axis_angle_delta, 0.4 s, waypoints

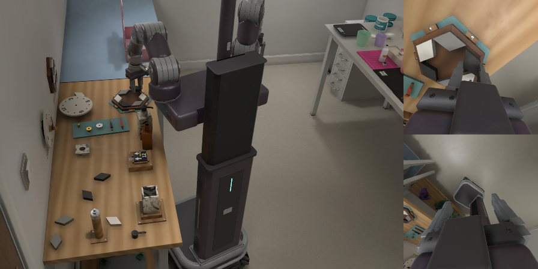R 246 -366 276, 0 0 -100, -68 -73 0, 94. L 540 122 53, 0 0 -100, 20 -98 -1, 35. Base. Camera -1233 800 1336, 65 -40 -64, -49 -87 5

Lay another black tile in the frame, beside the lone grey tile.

right position: 0.0 0.0 0.0
left position: -0.1 -0.1 -1.0; rotation: 0.64 -0.66 -0.40 0.1; gripper: 2.7
base: 0.0 0.0 0.0
